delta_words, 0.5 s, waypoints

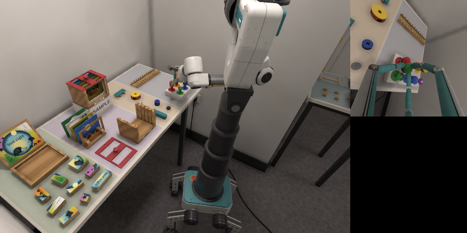R 32 664 1040, -24 70 67, 64 -40 65, 22, tips 0 -19 198, 11 7 199, -17 10 199. Base. Camera 1595, 3 68 74, 100 -4 0

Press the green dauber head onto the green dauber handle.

R right 31 down 18 away 2 tipaway 1 cw 8 tipleft 3 close 15t500519494i476486489m525484489 B500499500
